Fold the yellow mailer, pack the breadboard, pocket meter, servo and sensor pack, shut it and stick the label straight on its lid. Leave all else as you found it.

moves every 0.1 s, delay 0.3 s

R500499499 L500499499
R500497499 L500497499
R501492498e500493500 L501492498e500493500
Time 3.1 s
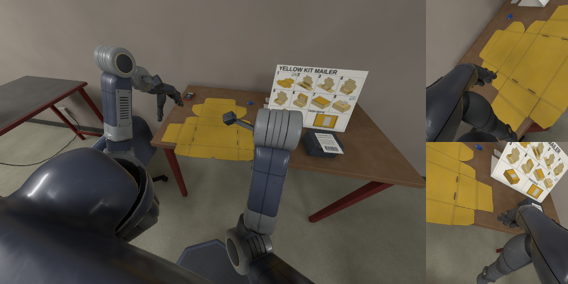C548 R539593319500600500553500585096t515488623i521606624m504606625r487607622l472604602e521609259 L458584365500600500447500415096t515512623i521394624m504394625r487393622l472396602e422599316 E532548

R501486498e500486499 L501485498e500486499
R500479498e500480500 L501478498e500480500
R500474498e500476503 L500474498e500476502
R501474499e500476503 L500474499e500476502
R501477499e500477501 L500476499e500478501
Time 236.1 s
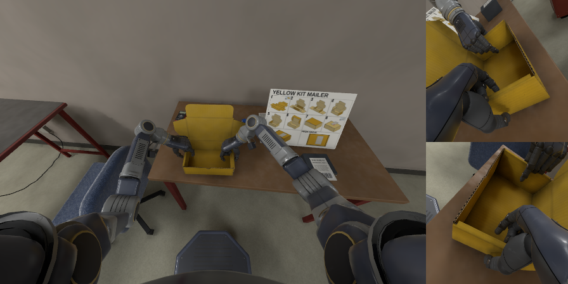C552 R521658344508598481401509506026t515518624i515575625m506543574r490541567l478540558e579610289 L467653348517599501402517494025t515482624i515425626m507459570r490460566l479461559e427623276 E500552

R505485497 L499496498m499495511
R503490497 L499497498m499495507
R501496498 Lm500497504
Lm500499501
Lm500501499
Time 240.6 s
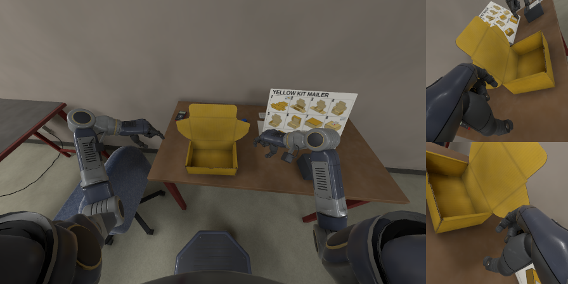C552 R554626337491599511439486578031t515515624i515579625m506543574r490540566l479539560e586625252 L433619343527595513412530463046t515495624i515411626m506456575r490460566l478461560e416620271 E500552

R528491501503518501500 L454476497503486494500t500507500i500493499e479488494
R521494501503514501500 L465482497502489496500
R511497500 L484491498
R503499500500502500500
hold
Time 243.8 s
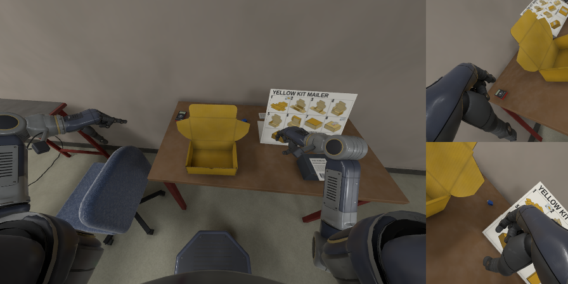C552 R572621338495598519475480595031t515515624i515579625m506543574r490540566l479539560e584628247 L404603342532590529433543440065t515508624i515400626m506456575r490460566l478461560e385601247 E500552

R501474499e504477503 L501473499e499477501
R501478499e502479501 L501478499e500479500
R500480499e500480500 L500480499e500480500
R500479499e500480500 L500479499e500480500
R500479498e500480500 L501479499e500480500
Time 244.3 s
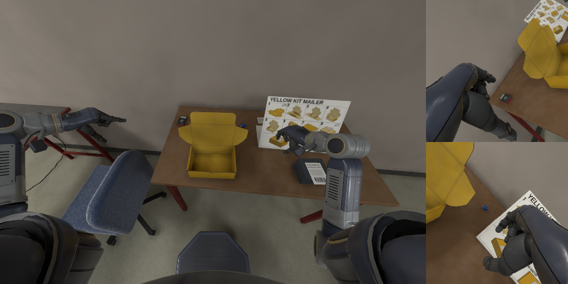C552 R572619338495598519475480595031t515515624i515579625m506543574r490540566l479539560e585627248 L404601342532590529433543440065t515508624i515400626m506456575r490460566l478461560e384600248 E500552

R501480498e500480500 L501479499e500480500
R501481499e499480500 L501480499e500481500
R501481499e499480500 L501480499e501480500
R500480499e500479500 L501480499e501480500
R500479499e500479500 L500479499e500480500
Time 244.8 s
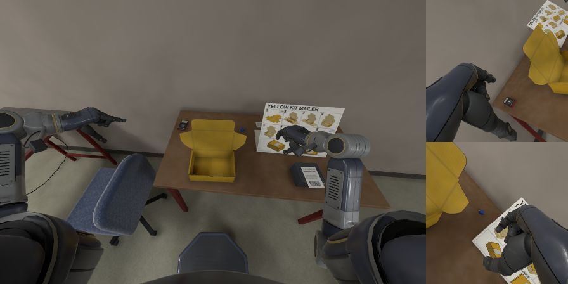C552 R572619338495598519475480595031t515515624i515579625m506543574r490540566l479539560e585627248 L404601342532590529433543440065t515508624i515400626m506456575r490460566l478461560e384600248 E500552

R501481499e499480499 L500481498e501481500
R501487499e495483497 L501486498e502484499
R501494499 L501493499e501491499
hold
hold
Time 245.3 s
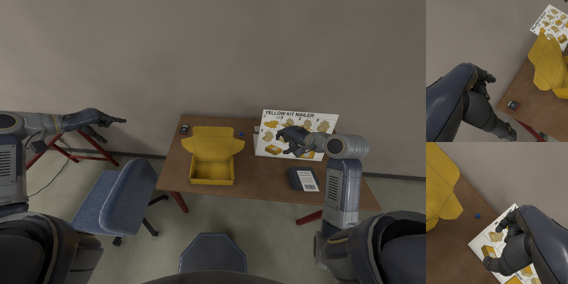C552 R572620338495598519475480595031t515515624i515579625m506543574r490540566l479539560e585627247 L404602342533590529433543440065t515508624i515400626m506456575r490460566l478461560e384601247 E500552

hold
hold
hold
B503499496
B509496488
R501500500 B518492477
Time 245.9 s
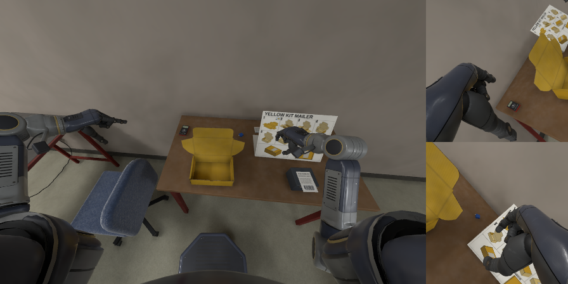C552 R572621338495598519475480595031t515515624i515579625m506543574r490540566l479539560e584627247 L404603342533590529433543440065t515508624i515400626m506456575r490460566l478461560e385600247 E500552

B526488467
B533485458
B539481450
B544478443
B548476437
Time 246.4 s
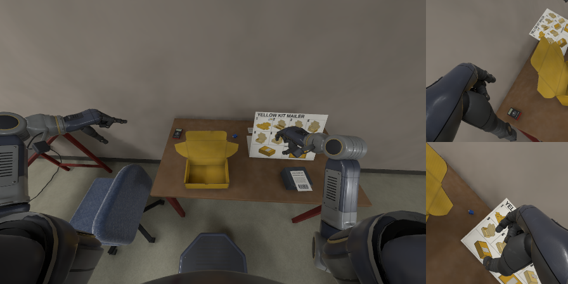C552 R573620339495598520475480595031t515515624i515579625m506543574r490540566l479539560e585627249 L404602343533590529433544440065t515508624i515400626m506456575r490460566l478461560e386600249 E500552

B551474433
B553473430
B555472428
B555472427
B554473429
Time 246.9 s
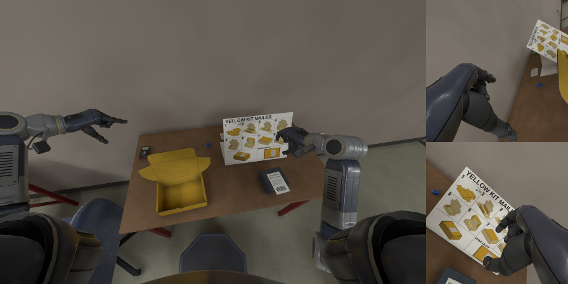C552 R573621338495598519475480595031t515515624i515579625m506543574r490540566l479539560e584627247 L404603343533590529433543440065t515508624i515400626m506456575r490460566l478461560e385600248 E500552

B552474432
B549475436
B544478442
B538481449
B532485457
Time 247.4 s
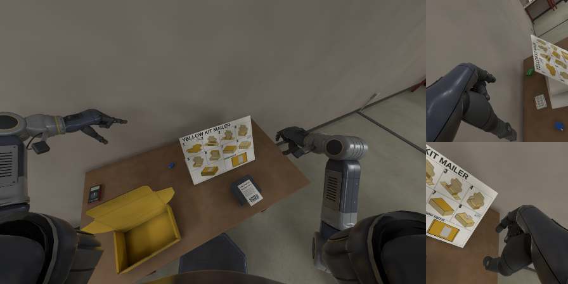C552 R572621338495598519475480595031t515515624i515579625m506543574r490540566l479539560e584627246 L404603342533590528433543440065t515508624i515400626m506456575r490460566l478461560e385600246 E500552

B526488466
B519492476
B511495487
hold
hold
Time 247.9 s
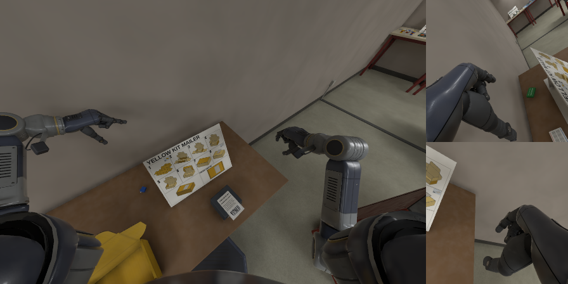C552 R572621337494598519475480595031t515515624i515579625m506543574r490540566l479539560e583627245 L403602341532590528433543440065t515508624i515400626m506456575r490460566l478461560e384600246 E500552

hold
hold
hold
hold
hold
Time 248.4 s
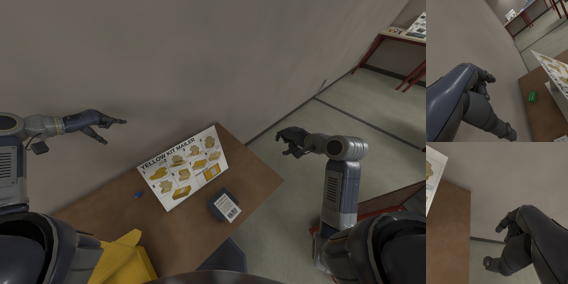C552 R572620338495598519475480595031t515515624i515579625m506543574r490540566l479539560e584627247 L404602342533590529433543440065t515508624i515400626m506456575r490460566l478461560e385600247 E500552

hold
hold
L500521500496500504500
L500543504493500509500
L500551505491501510500e503503504
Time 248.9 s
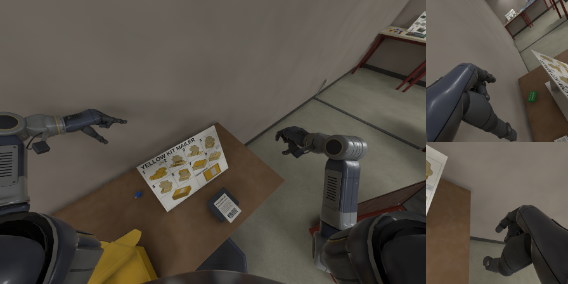C552 R572621338495598519475480595031t515515624i515579625m506543574r490540566l479539560e583627247 L404603342532590529433543440065t515508624i515400626m506456575r490460566l478461560e385600247 E500552

L500550505491501510500e502501505
L499550504491500511500e503503507
L499550503491500511500t500503499i500495498e504504508
L500549503492500511500e504503510
L501550504492500510500e505503512
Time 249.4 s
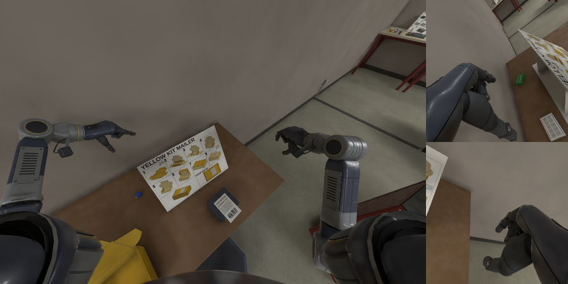C552 R572621338495598519475480595031t515515624i515579625m506543574r490540566l479539560e583627247 L403624344520597517427526436066t515508624i515400626m506456575r490460566l478461560e386601249 E500552

L502551504494500508500i500496499e507507513
L504550505496500505500e510510511
L506550505e513512511
L507549505e515513511
L511548506e516513513
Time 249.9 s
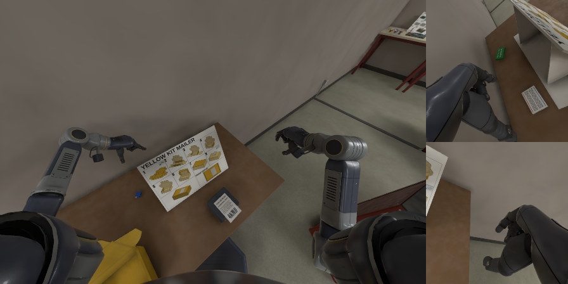C552 R572621338495598519475480595031t515515624i515579625m506543574r490540566l479539560e583627247 L402652346502600502425503434069t515511623i515399625m506456575r490460566l478461560e389604255 E500552

L516546509e517511517
L519541511
L520533510
L513518506
hold
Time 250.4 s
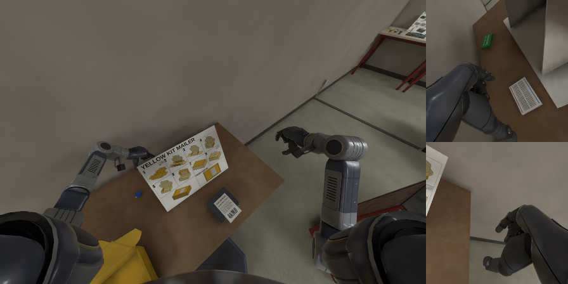C552 R572621338495598519475480595031t515515624i515579625m506543574r490540566l479539560e584627247 L407679350501600500425500434070t515511623i515396624m506456575r490460566l478461560e397610262 E500552

hold
L500499498
L501502498
L505512492500497500500
L509523486500495500500
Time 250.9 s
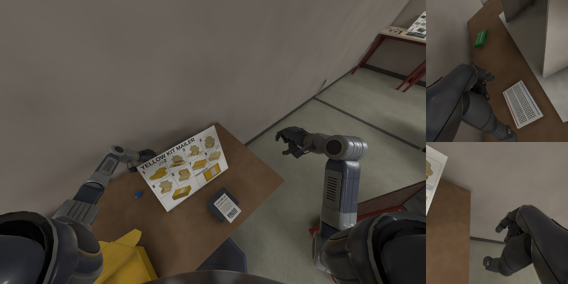C552 R572621338495598519475480595031t515515624i515579625m506543574r490540566l479539560e583627246 L412688353500600500425500434070t515511623i515396624m506456575r490460566l478461560e401612266 E500552

L507525488
L502520494500499501500
L500511498
hold
hold
